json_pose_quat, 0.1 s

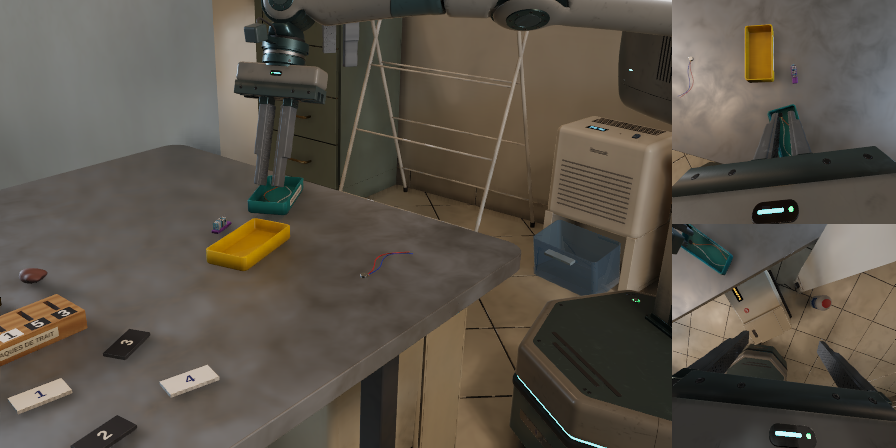R 672 -162 182, 0 0 -100, 0 -100 0, 128. L 850 98 48, 21 31 -93, 83 -56 0, 16. Camera 1033 1140 414, -24 -89 -38, -96 26 1
{"right": {"position": [0.672, -0.162, 0.182], "rotation": [0.000, -1.000, 0.000, 0.001], "gripper": 0.128}, "left": {"position": [0.850, 0.098, 0.048], "rotation": [0.090, -0.868, -0.459, -0.168], "gripper": 0.016}}

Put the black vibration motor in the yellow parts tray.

{"right": {"rotation": [0.000, -1.000, -0.001, 0.001]}, "left": {"position": [0.851, 0.098, 0.045]}}
